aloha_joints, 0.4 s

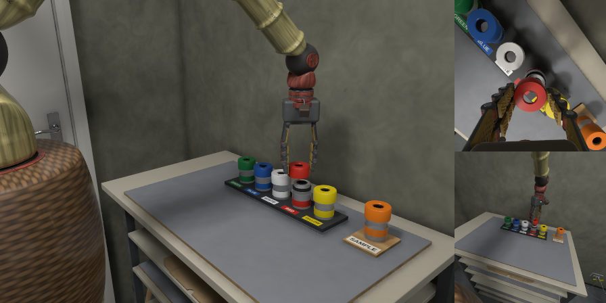R joints 10 42 27 66 0 45 -59, 722 -121 1004, 0 0 -100, 76 -65 0, 57. Torso joints 412. Base. Camera -14 -751 1360, 58 75 -31, 78 -62 -3
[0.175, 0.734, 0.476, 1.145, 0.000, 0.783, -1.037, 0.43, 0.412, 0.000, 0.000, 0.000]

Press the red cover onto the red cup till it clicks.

[0.175, 0.778, 0.463, 1.103, -0.001, 0.785, -1.037, 0.37, 0.412, 0.000, 0.000, 0.000]
